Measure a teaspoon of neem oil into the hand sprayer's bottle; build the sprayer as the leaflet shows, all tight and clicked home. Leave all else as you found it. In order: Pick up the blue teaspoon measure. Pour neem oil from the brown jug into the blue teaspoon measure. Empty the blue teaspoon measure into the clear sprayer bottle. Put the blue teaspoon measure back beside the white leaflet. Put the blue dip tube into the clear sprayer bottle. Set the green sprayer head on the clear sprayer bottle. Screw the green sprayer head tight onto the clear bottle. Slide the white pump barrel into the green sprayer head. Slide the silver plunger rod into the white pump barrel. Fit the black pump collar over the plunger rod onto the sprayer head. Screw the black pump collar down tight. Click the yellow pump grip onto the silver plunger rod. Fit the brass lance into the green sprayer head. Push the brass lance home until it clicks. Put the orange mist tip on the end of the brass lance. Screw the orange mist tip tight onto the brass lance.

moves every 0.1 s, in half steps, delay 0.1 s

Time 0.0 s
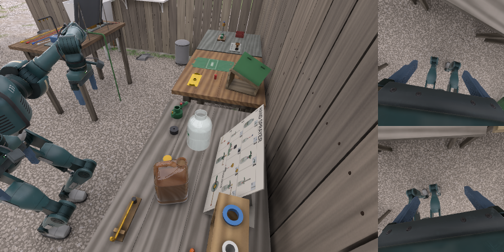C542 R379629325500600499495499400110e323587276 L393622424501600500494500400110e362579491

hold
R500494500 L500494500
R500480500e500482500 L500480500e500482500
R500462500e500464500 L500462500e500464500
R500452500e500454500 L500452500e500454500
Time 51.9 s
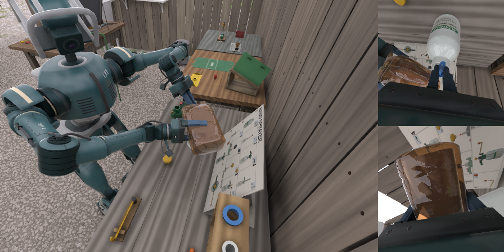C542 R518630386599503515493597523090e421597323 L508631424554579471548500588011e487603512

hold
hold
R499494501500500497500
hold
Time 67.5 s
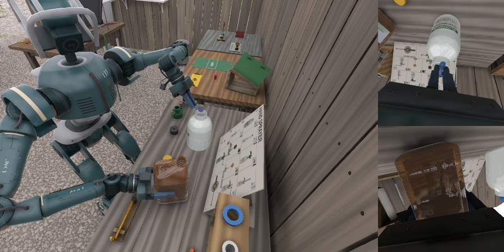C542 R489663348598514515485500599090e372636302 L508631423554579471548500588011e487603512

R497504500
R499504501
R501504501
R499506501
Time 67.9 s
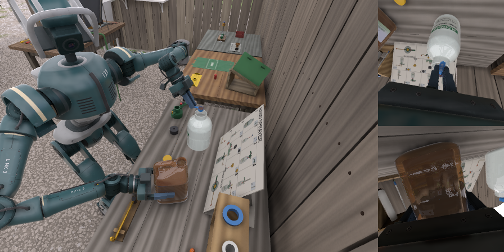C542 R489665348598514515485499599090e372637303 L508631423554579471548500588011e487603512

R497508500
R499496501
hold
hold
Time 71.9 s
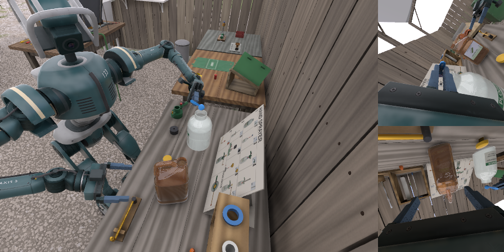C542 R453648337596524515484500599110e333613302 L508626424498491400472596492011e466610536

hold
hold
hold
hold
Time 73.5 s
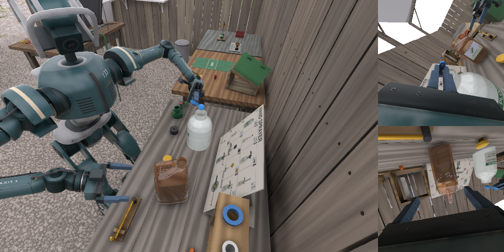C542 R453649337596524515484500599110e333613302 L508626424498491400472596492011e466610536

hold
hold
hold
hold
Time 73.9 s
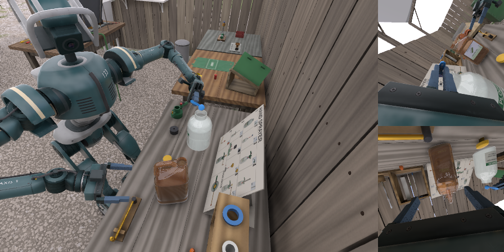C542 R453649337596524515484500599110e333613302 L508627424498491400472596492011e466610536

hold
hold
hold
hold
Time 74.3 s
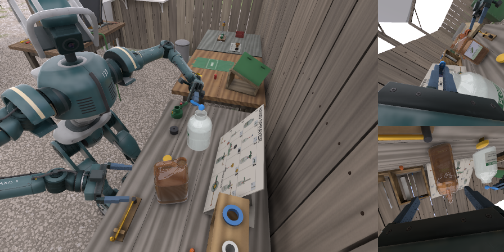C542 R453649337596524515484500599110e333613302 L508627424498491400472596492011e466610536

hold
hold
hold
hold
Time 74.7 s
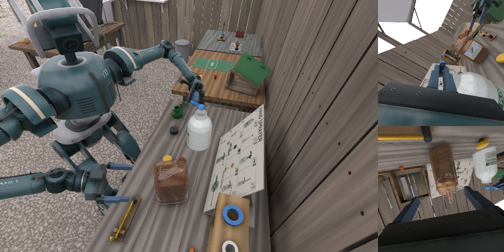C542 R453649337596524515484500599110e333613302 L508627424498491400472596492011e466610536

hold
hold
hold
hold
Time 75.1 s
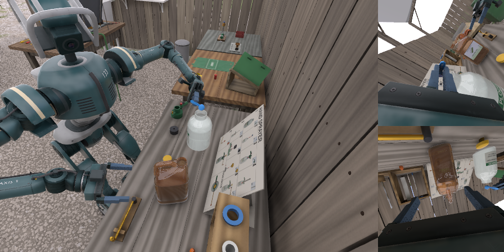C542 R453649337596524515484500599110e333613302 L508627424498491400472596492011e466610536

hold
hold
hold
hold
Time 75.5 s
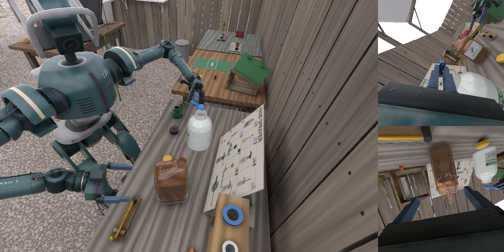C542 R453649337596524515484500599110e333613302 L508627424498491400472596492011e466610536

hold
hold
hold
hold
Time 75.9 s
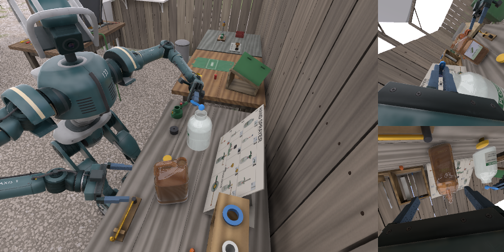C542 R453649337596524515484500599110e333613302 L508627424498491400472596492011e466610536

hold
hold
hold
L499500499508500494500
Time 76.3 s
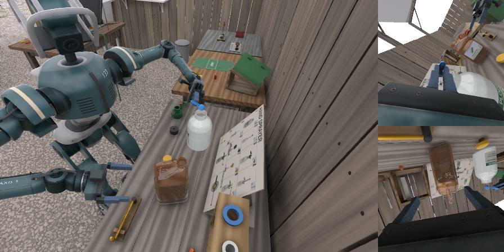C542 R453649337596524515484500599110e333613302 L508627424498491400472596492011e466610536

L497500497518500487500
L493500493530502476500
L491502492541502467500
L493500493545500463500
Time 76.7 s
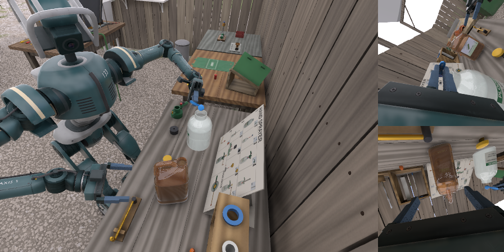C542 R453649337596524515484500599110e333613302 L508627423498500400478598500011e465609536

L493498493545500463500
L494500495545500463500
L496500496549502461500
L497500497552500458500
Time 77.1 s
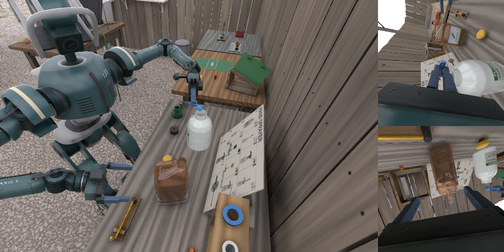C542 R453649337596524515484500599110e333613302 L506627422503536407507593536011e465608536

Re501500499 L501496501555500455500e536492473
L512488517555502453500
L523480537551504457500
L535478565541510464500
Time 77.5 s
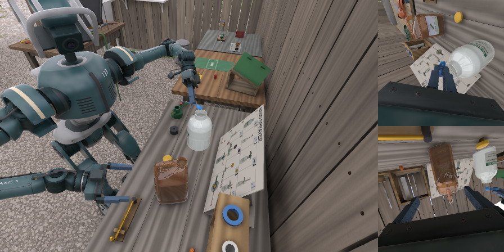C542 R453649337596524515484500599110e333613302 L507625423518565426533566567011e472607531

L545482587530514473500
L552500605522516479500
L557522610516518482500
L555548605515518484500
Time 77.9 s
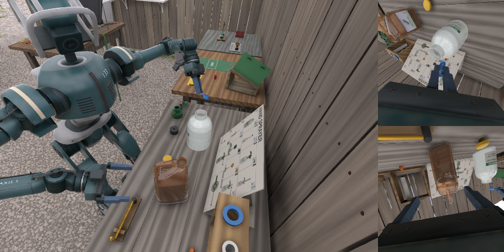C542 R453649337596524515484500599110e333613302 L516622440528576442551539576011e468605534

L552572597513518482500
L544592582513518482500
L538608571513518482500e468502520
L531618555512518481500e479506514
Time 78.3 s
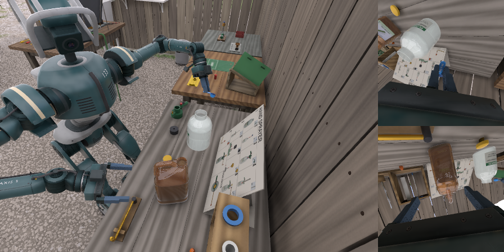C542 R453649337596524515484500599110e333613302 L526636460529579446565525572011e457605541

L523622543512518481500
L517622532512516481500
L512614522511514483500
L509602517508512486500
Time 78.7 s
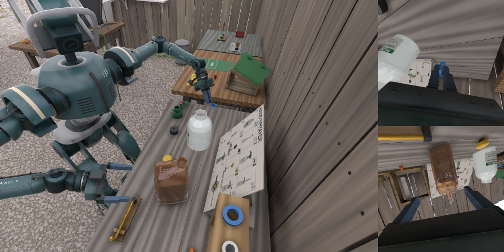C542 R453649337596524515484500599110e333613302 L531661470532579449576510564011e454606543

L505584510504510490500
L503566506503506494500
L503548503503502497500
L500532500
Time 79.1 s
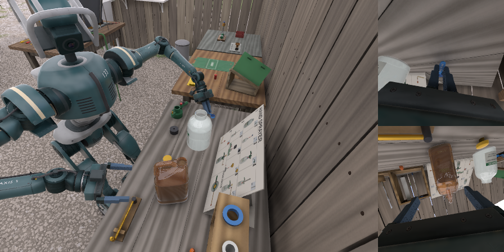C542 R453649337596524515484500599110e333613302 L532679472535579449581501558011e458607541

L500518500
L500508500
hold
hold
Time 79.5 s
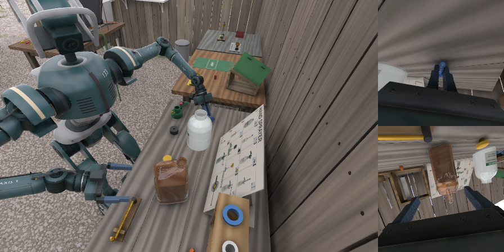C542 R453649337596524515484500599110e333613302 L533684473535579450582501558011e459608540

hold
hold
L500500500
L500504500
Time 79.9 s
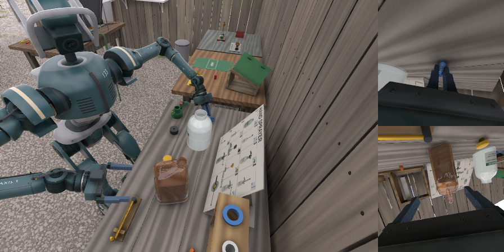C542 R453649337596524515484500599110e333613302 L532684472535579450582501558011e459608540

L500508500
L500508500
L500500500
hold
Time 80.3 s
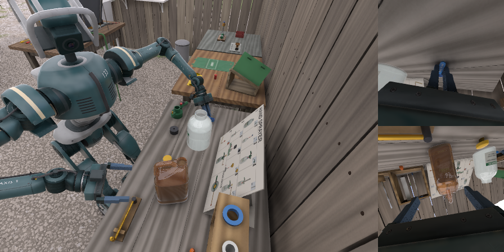C542 R453649337596524515484500599110e333613302 L533685472535579449582501558011e460608540

hold
hold
hold
hold
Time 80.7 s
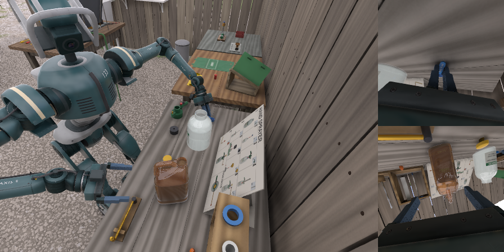C542 R453649337596524515484500599110e333613302 L532685472535579450582501558011e460608540

hold
hold
L500500500500500500510
hold
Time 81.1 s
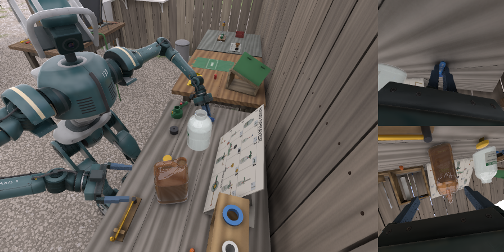C542 R453649337596524515484500599110e333613302 L532685472535579450582501558011e460608540

L500500500499500499508
hold
L500500500500500500512
hold
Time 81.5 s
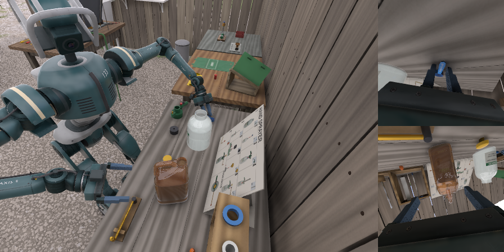C542 R453649337596524515484500599110e333613302 L532685472535579449582501558025e460608540

L500500500
hold
L500498500
L500490500
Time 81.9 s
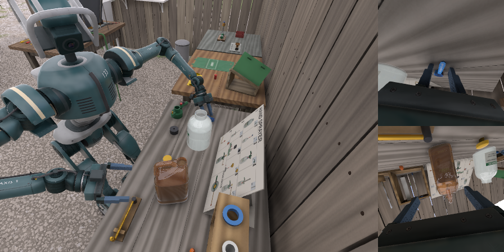C542 R453649337596524515484500599110e333613302 L532685472535579449582501558037e460608540

L499482499503502500500
L500474497510504504500
L503474494522510509500
L505484488539516514500
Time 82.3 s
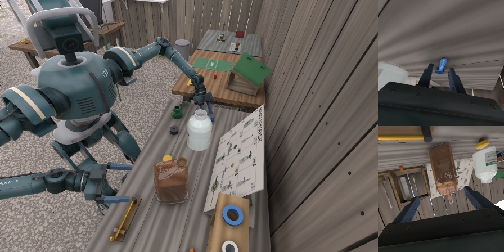C542 R453649337596524515484500599110e333613302 L532682472534581451582500557037e459608540

L505496486555522520500
L508500486565524524500
L509500487570526527500
L511498488573526527500
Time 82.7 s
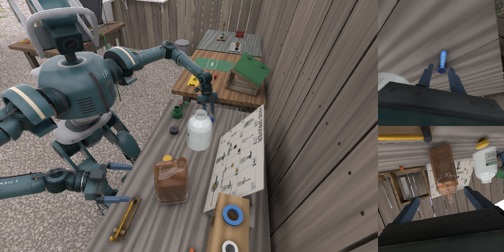C542 R453649337596524515484500599110e333613302 L534680470517596479590494544037e471611531

L512496487572528525500
L512496487569526526500e574502378
L511496488562522522500
L508492491546518515500
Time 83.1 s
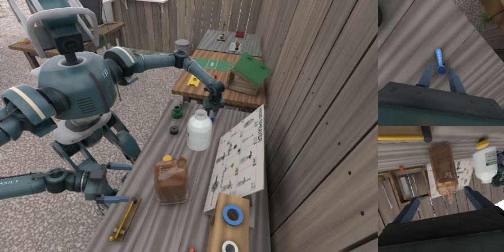C542 R453649337596524515485500599110e333613302 L536679467498596527597495523037e489614508

L504494496529512510500
L501498499
hold
hold
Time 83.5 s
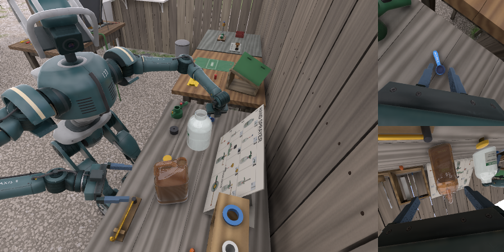C542 R453649337596524515484500599110e333614302 L537678466494587549599499514037e495614495

hold
hold
hold
hold
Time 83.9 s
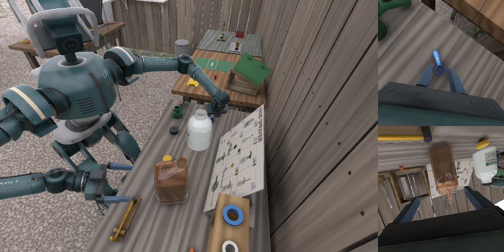C542 R453649337596524515484500599110e333614302 L537678466494587549599499514037e495614496

hold
hold
L501506501501498501500
L503512503
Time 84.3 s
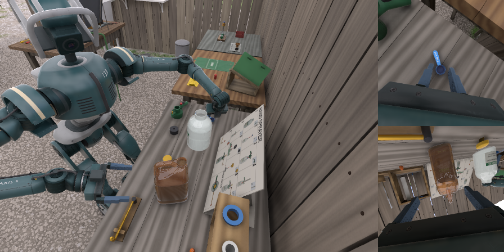C542 R453649337596524515484500599110e333614302 L537678466494587549599499514037e495614496

L503522503501498501500
L503528503500496500500
L501526501
L501522501500498500500
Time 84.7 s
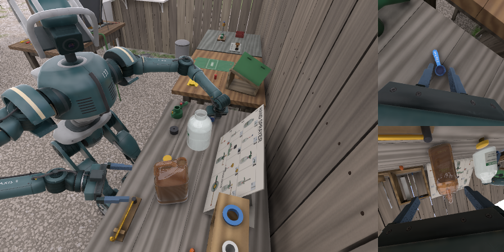C542 R453649337596524515484500599110e333614302 L538682467492586550599500516037e495616494

L500516500
L500510500
hold
hold
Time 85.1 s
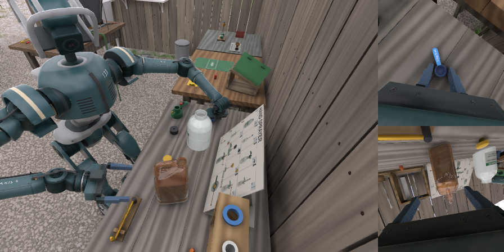C542 R453649337596524515484500599110e333614302 L538686467491586550599500517037e495618493

L500500500500500500496
hold
L500500500500500500496
hold
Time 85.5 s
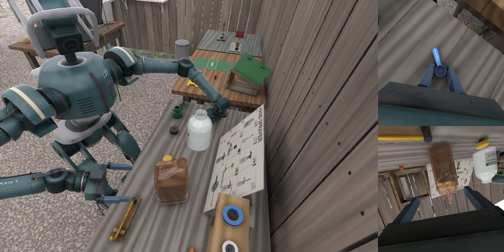C542 R453649337596524515484500599110e333614302 L538686467492586550599500517033e495618493

L500500500500500500496
hold
L500500500500500500496
hold
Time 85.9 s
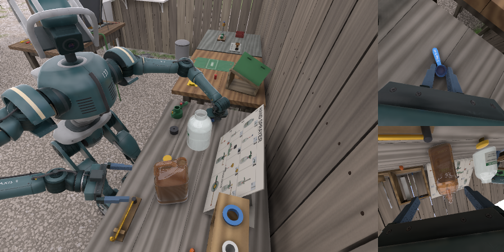C542 R453649337596524515484500599110e333614302 L538686467492586550599500517026e495618493

hold
hold
L501494501500502500500
L503488503500506500500
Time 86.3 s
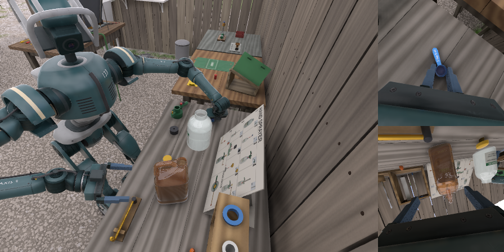C542 R453649337596524515484500599110e333614302 L538686467492586550599500517026e495618493

L507482510500516500500
L513478515500530500500
L525478520500548500500
L536480523500564500500
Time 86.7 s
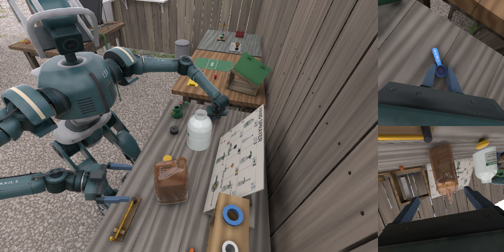C542 R453649337596524515484500599110e333614302 L539682468497586550600500505026e494616496

L546486521499576499500
L550490516499582499500
L554494506499584499500
L552496496500586500500
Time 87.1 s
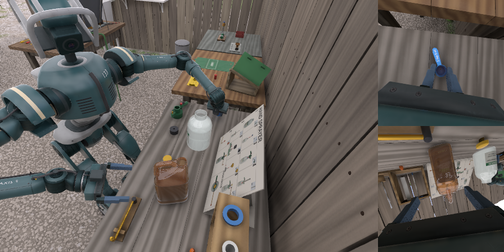C542 R453649337596524515484500599110e333614302 L548679473523587545589500455026e491613505

L549498485500586500500
L547498478499586499500
L541498467499584499500
L535498459499586499500
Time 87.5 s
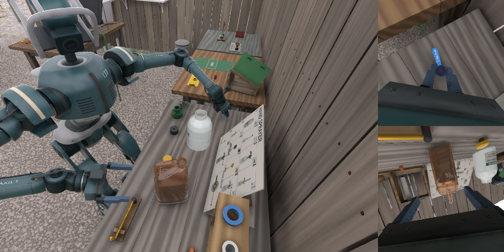C542 R453649337596524515484500599110e333614302 L559678470544587523546500411026e487612512

L528498447499586499500e495494509
L520500437499582499500e503492497
L511504423500574497500e511500483
L504508416500566497500
